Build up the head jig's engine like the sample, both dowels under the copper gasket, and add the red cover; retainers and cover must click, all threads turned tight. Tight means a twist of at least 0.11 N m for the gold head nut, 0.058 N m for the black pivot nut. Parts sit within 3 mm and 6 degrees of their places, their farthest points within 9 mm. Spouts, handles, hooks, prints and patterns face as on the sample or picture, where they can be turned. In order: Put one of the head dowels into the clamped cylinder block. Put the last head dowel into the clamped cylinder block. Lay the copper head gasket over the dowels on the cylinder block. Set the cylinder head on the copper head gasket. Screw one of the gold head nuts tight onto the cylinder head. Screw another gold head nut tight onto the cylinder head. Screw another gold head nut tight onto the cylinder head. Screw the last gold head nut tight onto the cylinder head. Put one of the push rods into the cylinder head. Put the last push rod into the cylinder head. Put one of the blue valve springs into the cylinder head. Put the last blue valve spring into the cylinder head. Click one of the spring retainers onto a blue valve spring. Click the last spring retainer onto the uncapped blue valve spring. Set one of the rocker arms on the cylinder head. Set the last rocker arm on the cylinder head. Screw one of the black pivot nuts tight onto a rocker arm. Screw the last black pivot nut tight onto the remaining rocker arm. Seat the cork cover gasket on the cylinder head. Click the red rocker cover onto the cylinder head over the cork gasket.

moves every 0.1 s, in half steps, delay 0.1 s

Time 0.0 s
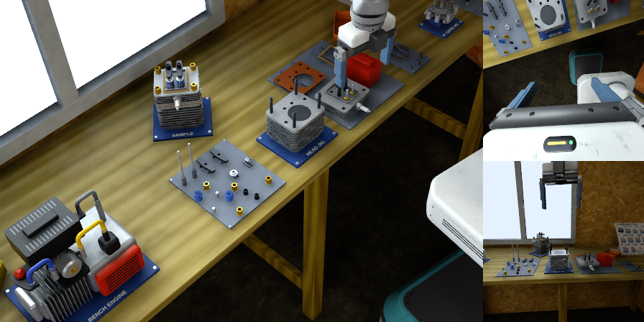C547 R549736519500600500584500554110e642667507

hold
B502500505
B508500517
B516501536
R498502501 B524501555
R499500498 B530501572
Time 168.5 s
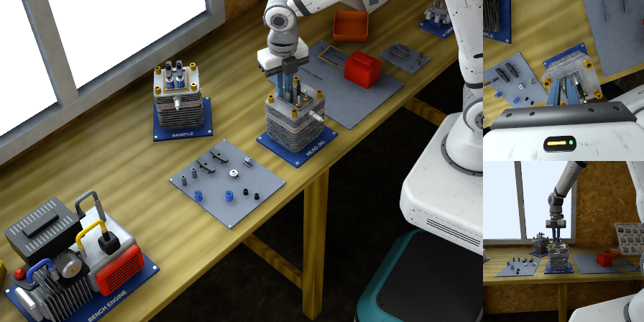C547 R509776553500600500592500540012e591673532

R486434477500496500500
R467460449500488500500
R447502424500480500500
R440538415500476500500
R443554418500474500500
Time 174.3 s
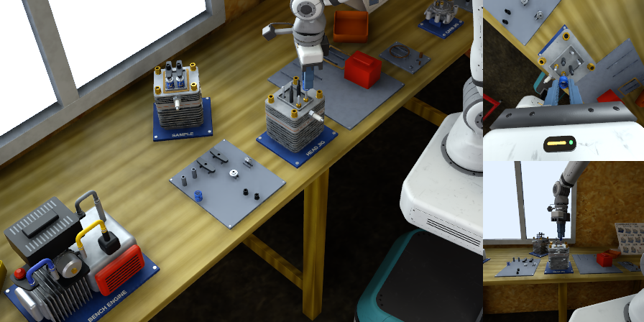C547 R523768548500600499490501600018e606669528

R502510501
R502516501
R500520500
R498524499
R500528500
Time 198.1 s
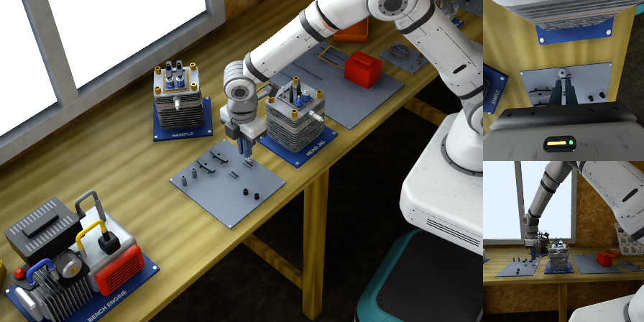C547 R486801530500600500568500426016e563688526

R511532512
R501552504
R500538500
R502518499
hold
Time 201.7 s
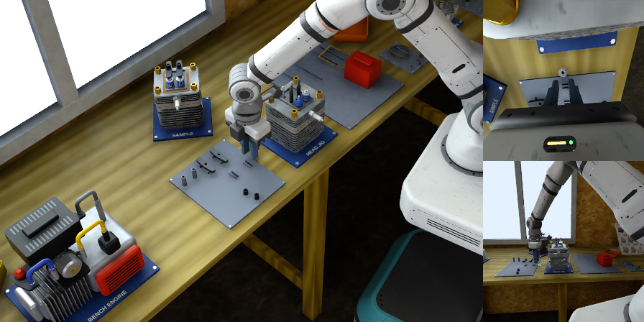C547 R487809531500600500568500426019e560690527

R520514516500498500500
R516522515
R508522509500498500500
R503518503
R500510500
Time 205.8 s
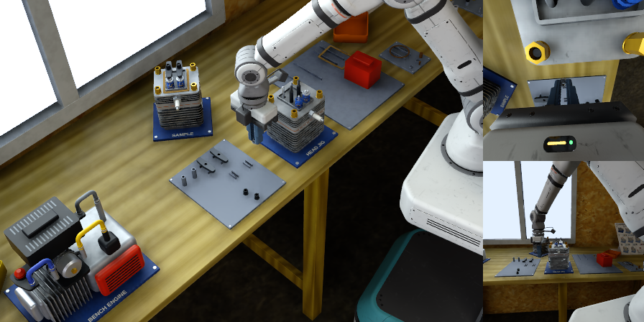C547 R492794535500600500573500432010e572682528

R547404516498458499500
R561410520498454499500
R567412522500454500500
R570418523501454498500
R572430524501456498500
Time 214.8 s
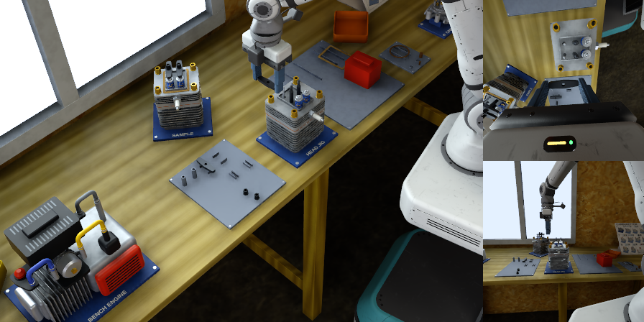C547 R505763548500600500569500428059e594672530

R574510526
R543524517
R517526507
R504518501
hold
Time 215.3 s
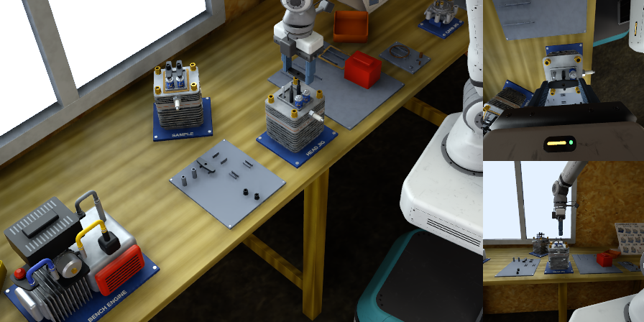C547 R518767553500600500569500428059e601670530

R500498500
hold
hold
hold
R500506500
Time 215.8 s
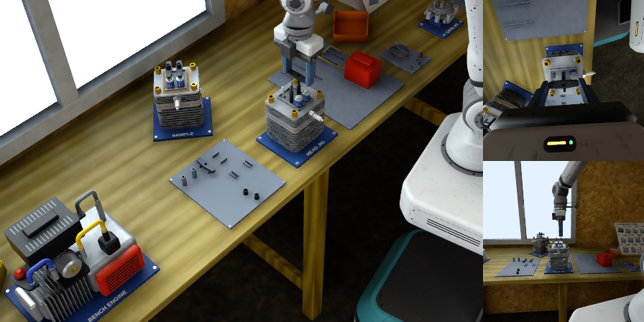C547 R518767553500600500569500428059e601670530

R500512500
R500516500
R500516500
R500516500
R500514500
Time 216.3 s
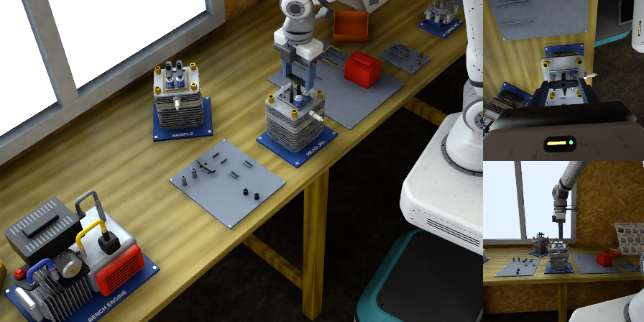C547 R518771553501600500569500428059e599671531

R500514500
R500512500
hold
R500502500
hold
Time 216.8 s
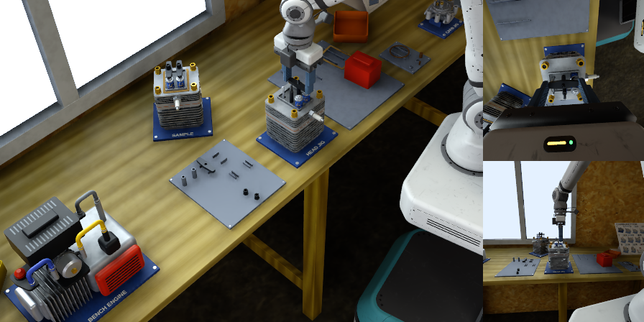C547 R518773553500600500569500428059e598671531

hold
R501502498500500500510
R501502498500500500506
hold
hold
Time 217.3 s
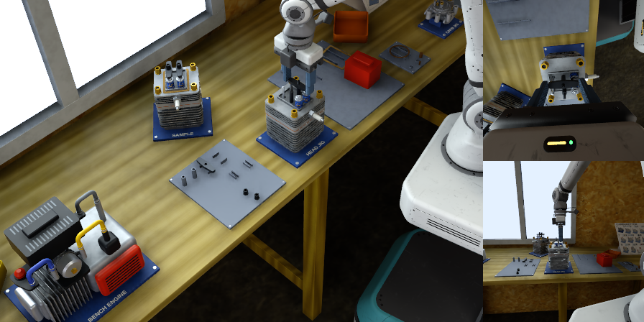C547 R518773552501600500569500428065e598671531

hold
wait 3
R500486500
R496470499500500500505
R476460489
R448460478
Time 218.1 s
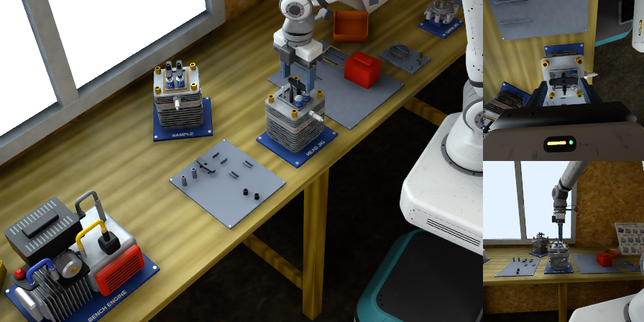C547 R516768552500600500569500428067e599671530

R420478466
R404500457
R402524456
R406544458
R413560462
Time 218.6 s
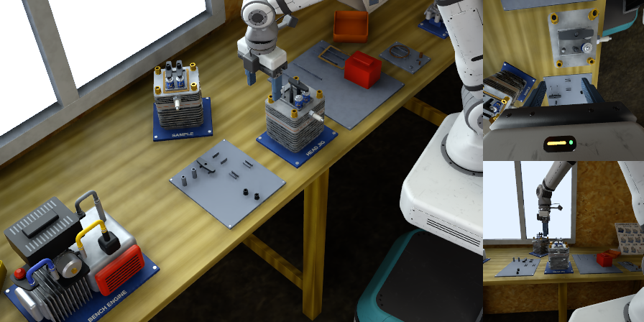C547 R493770541501600500569500428070e579678530

R419570463
R420576466
R420576466
R421576464
R424574467
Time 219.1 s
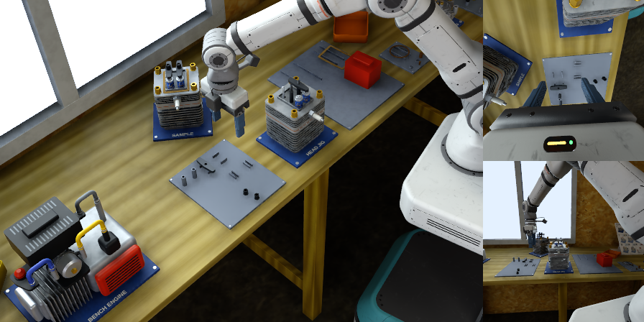C547 R471790532501600500569499428070e557693527

R434574470
R446572478
R469558486
R487538494
R498516499
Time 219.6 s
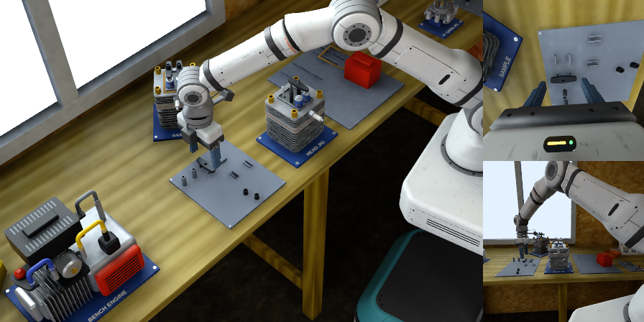C547 R460806526501600500569500428070e544707525

hold
hold
hold
R500500500
R500502500
R500510500
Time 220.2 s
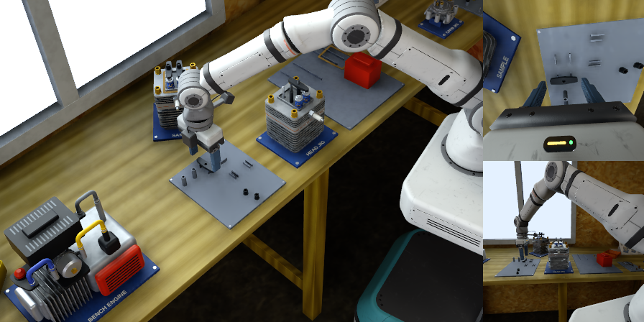C547 R459807526500600500569500428070e544707525

R502516499
R502520499
R500518500
hold
R500502500
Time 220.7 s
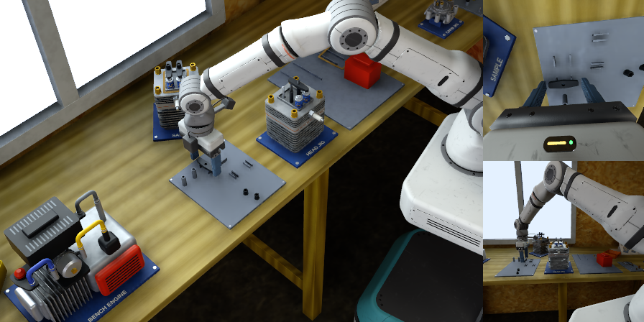C547 R460811526501600500569500428070e543709525

R500498500500500500485
hold
R500500500
hold
hold
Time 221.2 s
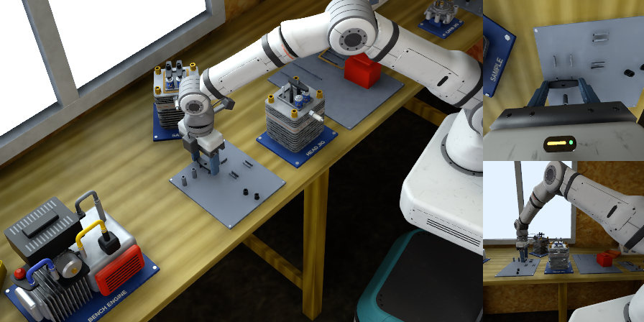C547 R460811526501600500569500428059e542709525

hold
R500488500500500500494
R502470501
R510444503
R522426509
R547420518
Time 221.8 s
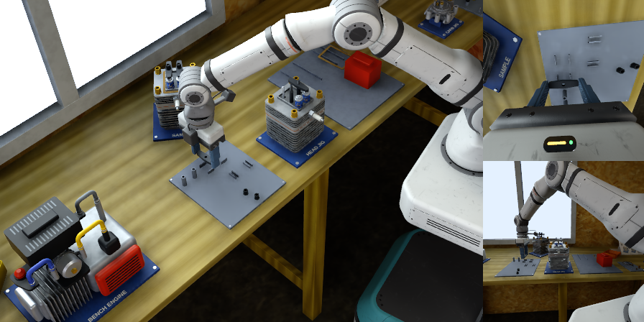C547 R462801527500600500569500428059e547703525

R567424526
R578428532
R580430532
R580430532
R580428532
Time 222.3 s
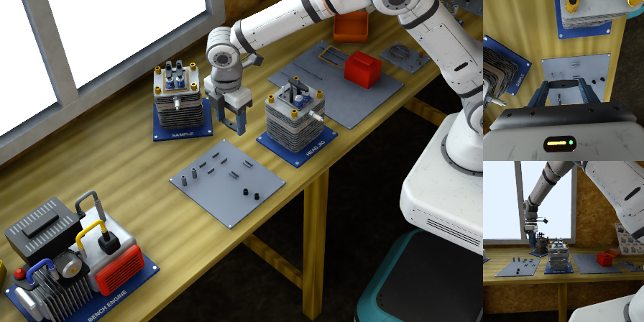C547 R481781535500600500569500428059e567685528

R580428532
R578430532
R582436533
R586446534
R584472533
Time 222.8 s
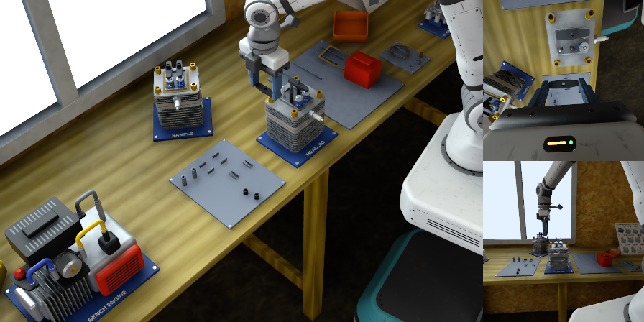C547 R503764544500600500569500428059e590673529

R572500530
R544520519
R517526507
R502518501
R500506500
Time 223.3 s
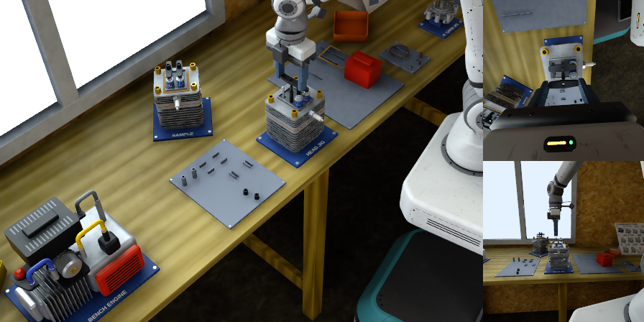C547 R514767548501600500569500428059e598671530

hold
hold
R500506500
R500512500
R500516500
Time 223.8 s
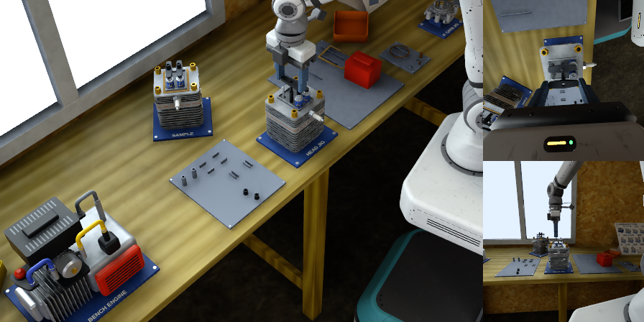C547 R514768548501600500569500428059e597671530

R498516499
R500514500
R500514500
R500514500
R500512500
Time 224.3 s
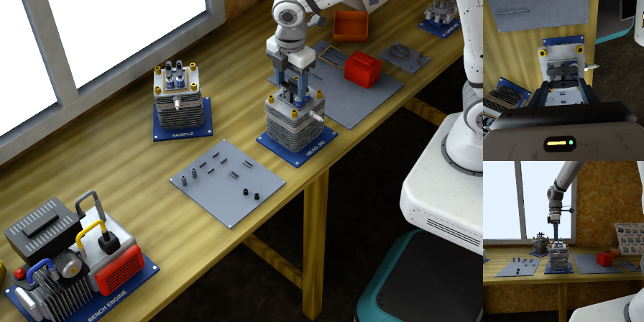C547 R514772548501600500569500428059e595672530

R500508500
hold
hold
R500502500500500500510
R500502500500500500506
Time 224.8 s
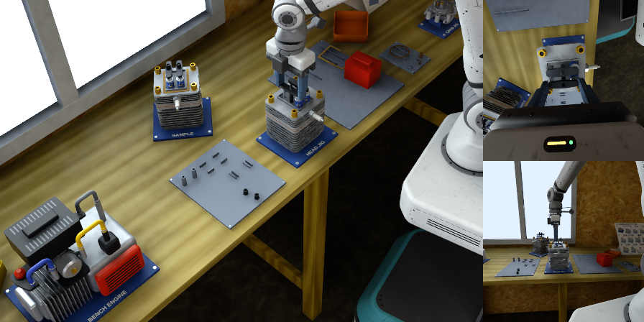C547 R514773548501600500569500428059e595672530

hold
hold
hold
hold
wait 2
R501488498
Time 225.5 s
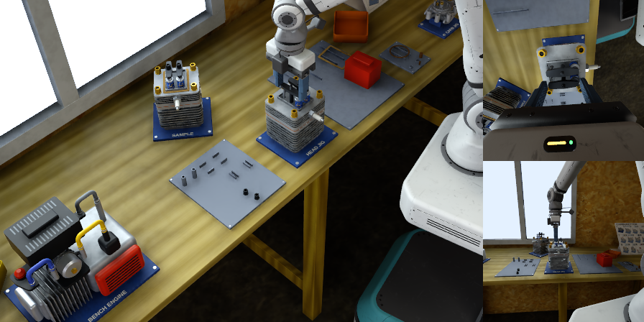C547 R514773548501600500569500428065e595672530

R499476496500498500460
R492462483499488502460
R482458463500474500460
R469476436500448500500
R459506419500424500500
